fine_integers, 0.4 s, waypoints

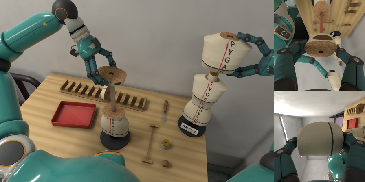R 505 -275 510, 4 100 1, 3 1 -100, 105, tips 0 -66 145, 12 56 146, -12 56 146. L 377 110 409, -2 -54 -84, 100 -4 1, 69, tips 0 47 145, 12 -38 146, -12 -42 146. Base. Camera -83 -126 834, 69 19 -70, 31 -95 5
50460,-27485,51015,-15584,116,-518,10489,0,-6573,14524,1152,5626,14640,-1151,5628,14627,37686,10999,40885,19399,18627,-5582,6934,0,4685,14517,1151,-3753,14638,-1152,-4165,14642,0,0,0

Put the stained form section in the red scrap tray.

50442,-27479,51065,-15566,117,-518,9015,0,-5145,14735,1152,4218,14772,-1152,4145,14722,38171,15583,40288,19110,18942,-5481,5445,0,3602,14456,1151,-2864,14562,-1152,-3216,14563,0,0,0
